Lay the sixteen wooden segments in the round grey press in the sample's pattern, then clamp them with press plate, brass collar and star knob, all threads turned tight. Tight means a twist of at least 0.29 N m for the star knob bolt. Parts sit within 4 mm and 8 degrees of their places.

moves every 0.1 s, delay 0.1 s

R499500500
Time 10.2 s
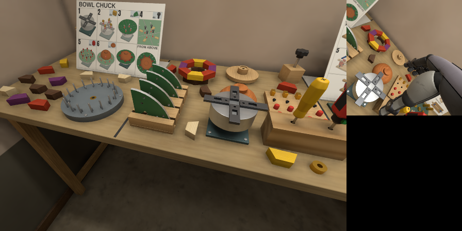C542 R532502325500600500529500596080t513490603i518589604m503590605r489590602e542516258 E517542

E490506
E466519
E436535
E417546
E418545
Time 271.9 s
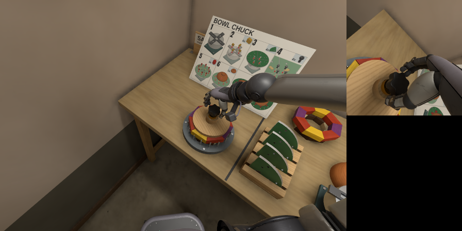C554 R537612337500600500438500578053t512506605i520572605m505572606r492534555e592533268 E494554

R498499499500458499500
R499500499500447499500
R500500500500438500500
R499499500500433500500
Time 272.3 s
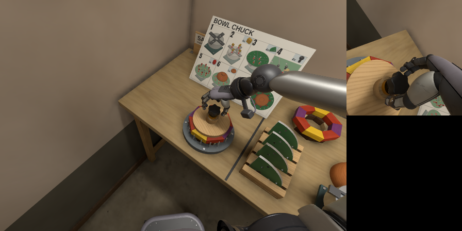C554 R537612337501600500410501544053t512506605i520572605m505572606r492534555e599548271 E494554

R498499499500430501500
R497499499499429501500
R498499499499428500500
R498499499500428500500
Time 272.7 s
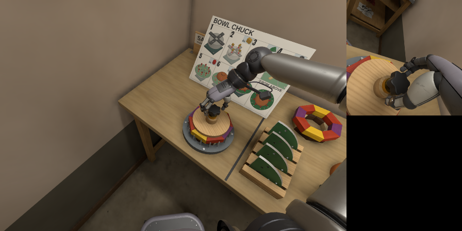C554 R537612337501600501406501467053t512506605i520572605m505572606r492534555e591551284 E494554

R499499498500429500500e458502535
R500499498500429499500
R500499499500429499500
R500499499500431498500
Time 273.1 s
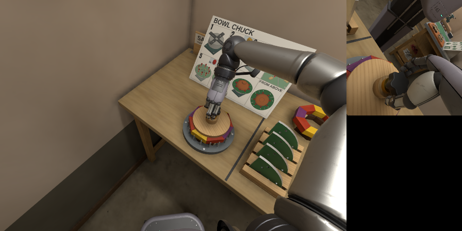C554 R537612336500600501462501408053t512506605i520572605m505572606r492534555e577551296 E494554

R500499499500439498500
R500499499500451498500e486495505
R500499499500469499500
hold
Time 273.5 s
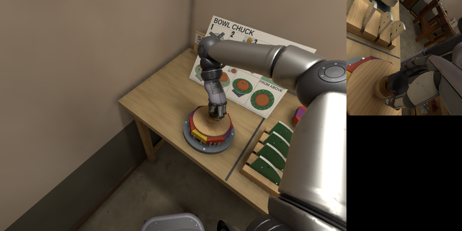C554 R537612336500600501534501406053t512506605i520572605m505572606r492534555e568549301 E494554

hold
hold
Rt500501500m500499500
R499498499500501500500t500505500i500495500m500495500
hold
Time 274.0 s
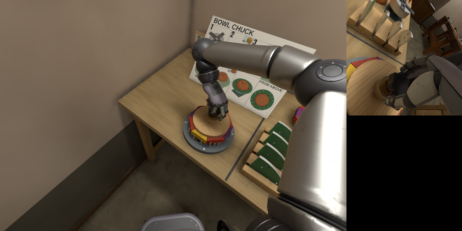C554 R537612337500600501546500411053t512507605i520572605m505572606r492534555e567549301 E494554

R499498499500502500500t500505500m500495500
R499499499500504500500t500504500i500495500m500494500
R499499499500514500500t500504500i500495500m500494500
R499500499500526500500t500504500i500495500m500494500
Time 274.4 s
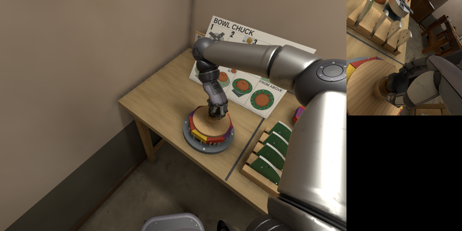C554 R537612337500600500544500410041t513512605i520567605m505565606r492534555e567549301 E494554

R499500499500544500500t500501500i500499500m500498499
R499500499500558500500t501507499i499498499m500496498r500500499
R499499500500567500500t502513498i499495499m499493497r500500497e530507485
R499499500500570501500t502515498m499492498
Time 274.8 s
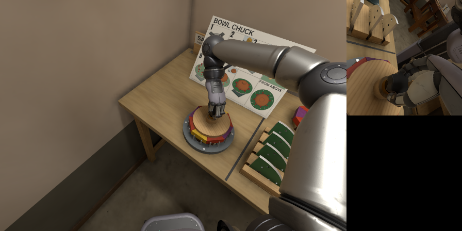C554 R537612336501600500503500400038t512513605i520564605m506563606r492534555e571550300 E494554

R499499499500570501500t502515497i500493499m499491497
R499499499500571501500m500490498r500500498
R499499499500571500500r500500498
R499499500500571500500r500500498
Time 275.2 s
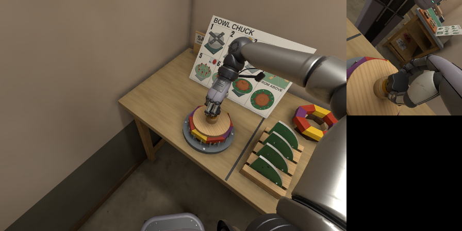C554 R537612337500600500428501430036t512515604i520563605m505563605r492534552e583551291 E494554

R499499500501571500500e538501454
R499499500501570501500t503514498r500501498
R499499499501566501500
R499499500501562501500
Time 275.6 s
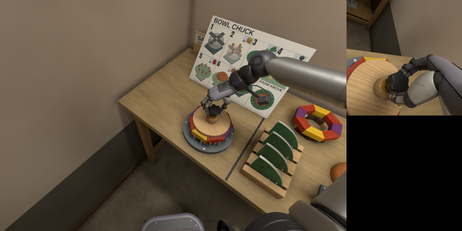C554 R537612337502600500400502507036t512515604i520563605m506564606r492534550e596551277 E494554

R498499499501553501500i499493499r500501498
R498499499501543500500e483454488
R498499499501535500500
R499499500500531500500
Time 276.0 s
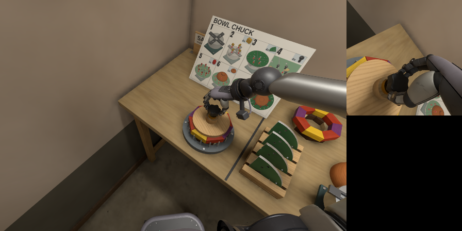C554 R536612337500600500425500566036t512514605i520563605m506563606r491535548e597542268 E494554

R499499500500529500500e440435503
R500499499500527500500e438445504
R499499498500524500500e460468503
R499499498500522500500
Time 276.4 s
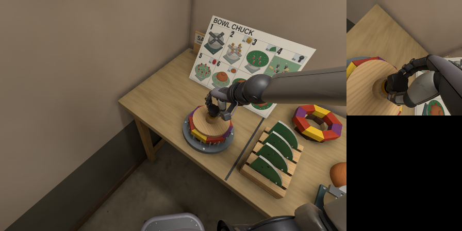C554 R537612337501600500452500588036t513514605i520562605m506562606r492535547e580521269 E494554

R499499499500522501500
R500499499500522501500
R499499499500522500500e512512504
R499499499500523500500
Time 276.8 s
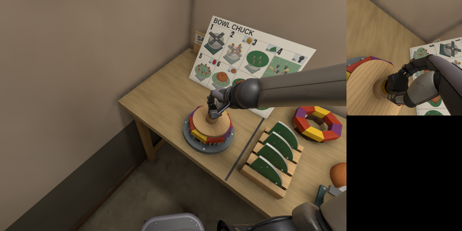C554 R537613337500600500476500597036t513514605i520563605m506563606r492535547e578520269 E494554

R499499499500536500500
R499499499500552500500
R499499499501564500500
R499499499501569499500
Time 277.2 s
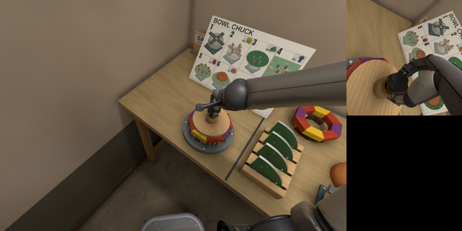C554 R537612337500600499515501599036t513514605i520563605m506563606r492535547e577522273 E494554

R499499499501570500500
R499499499500571500500
R499499499500571500500
R499499499500570500500
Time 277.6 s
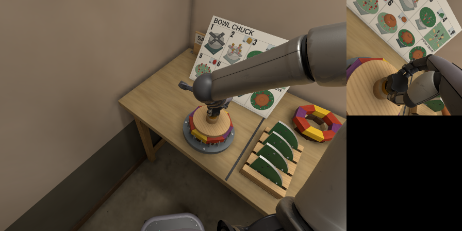C554 R538612337500600500582500557036t513514605i520562605m506562606r492535547e560520283 E494554

R498499499500563500500e474516523
R498499499500553500500
R499499499500535500500
hold
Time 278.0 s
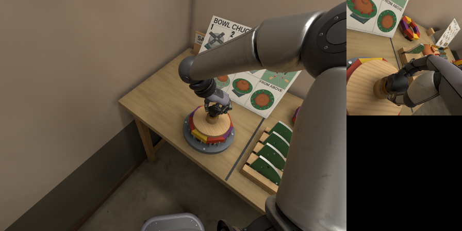C554 R537612337500600500599500485036t513514605i520562605m506563606r492535547e549524291 E494554

hold
R499499500
hold
Rt501512498i500496499m499493498r500501500
Rt501505500i500498500m500497500
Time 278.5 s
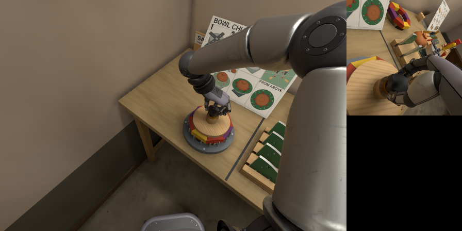C554 R537612337500600500595500470036t512514605i520563605m505563606r491536547e548526293 E494554

R499499500500498500500t500499500i500501500m500501500r500499500
R499499500500488500500t500498500i500502500m500502500r500499500e504497497
R499499500500476500500t500497500i500503500m500503500
R499499500500459500500t500496500i500504500m500504500e512488486
R499499499500445500500t500494500i500508500m500508500r500499503
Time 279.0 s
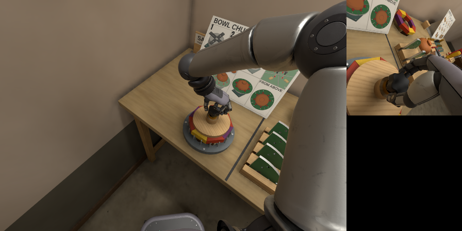C554 R537613337500600500599500486042t512511605i520566605m505566606r492535547e549525292 E494554

R499499499500436500500i500506500m500506499r500499504e527484476
R499499499500433500500r500499506
R499499499500433500500t500499500r500499505e542492472
R498499499500432500500r500500504
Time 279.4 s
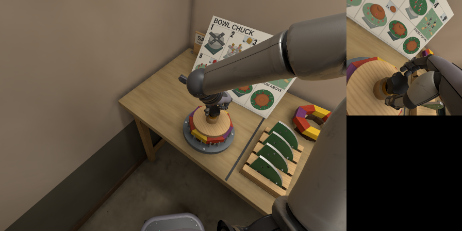C554 R537612337500600500583500556053t512506605i520572605m505572605r492534552e557519285 E494554

R498499499500432500500
R498499499500432500500
R498500499501435500500
R498501498500438500500
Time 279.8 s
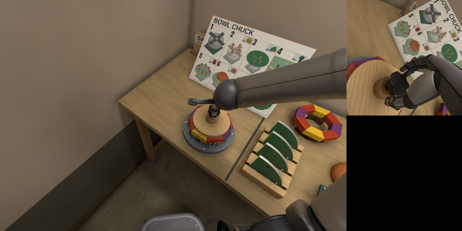C554 R537612337500600499517501599054t512506605i520572605m505572605r492534555e572519275 E494554

R498500498500448500500
R499498501501461500500e494492495
R498497503502472500500e520513496
R499498502501478500500
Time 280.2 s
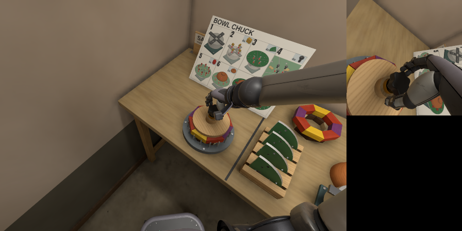C554 R537613337501600499460501592054t512506605i520572605m505572605r492534555e576518269 E494554

R500500500500479500500
R500500499500479500500
R498500499500477500500
R498499499500468500500
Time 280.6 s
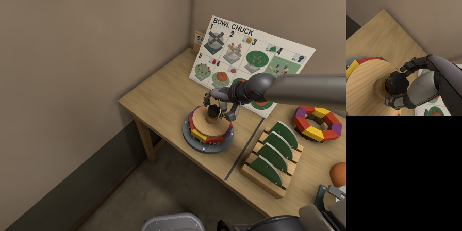C554 R536612337500600500439500579054t512506605i520572605m505572605r492534555e590531268 E494554

R499499499500457500500
R501499499500447500500
R500499499500439500500
R498499499500434500500
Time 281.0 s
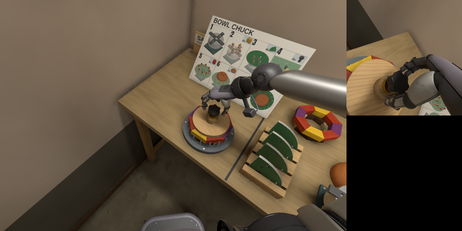C554 R537612337501600499408501540054t512506605i520572605m505572605r492534555e599548270 E494554

R497499499500432501500
R498499499500431501500
R498500499500432501500
R498499499500432500500
